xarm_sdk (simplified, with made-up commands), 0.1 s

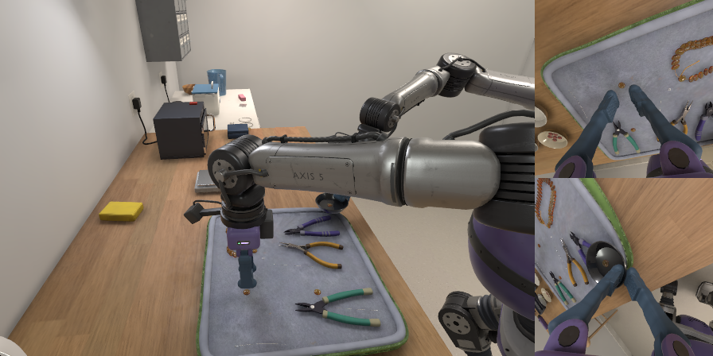R 444 277 62, 12 45 -88, -23 -85 -47, 3. L 456 610 65, 0 -1 -100, 66 -75 0, 18. Camera 184 890 465, 55 -68 -48, -78 -63 -1
right.set_servo_cartesian([444.1, 277.3, 61.9, -152.1, 0.3, -15.0])
right.set_gripper_position(25)
left.set_servo_cartesian([456.3, 609.7, 64.7, 179.9, 0.4, 41.3])
left.set_gripper_position(154)

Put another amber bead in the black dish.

right.set_servo_cartesian([444.1, 277.2, 62.0, -152.1, 0.3, -15.0])
right.set_gripper_position(0)
left.set_servo_cartesian([456.7, 613.3, 65.0, 180.0, 0.0, 41.1])
